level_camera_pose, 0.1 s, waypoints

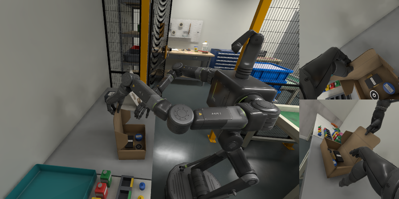R -17 596 782, -28 87 -40, -48 -49 -73, 96, tips 15 -12 123, 21 106 124, 4 106 125, -13 107 122, -28 104 102. L -169 450 637, 7 100 0, 100 -7 -1, 0, tips 15 -38 124, 20 -50 125, 4 -49 125, -12 -48 122, -27 -49 109. Base. Camera 1523, 3 49 87, 100 -5 0
R496649446472587460452451427096t500500500i500500500m500500500r500500500l500500500 L458613409507600500600493499000t500500500i500500500m500500500r500500500l500500500 B500500500

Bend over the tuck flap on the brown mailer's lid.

R494652450485589458471455415096l500499501 L458613409507600500600493499001t505466482i499517492m501506497r500504498l500500501
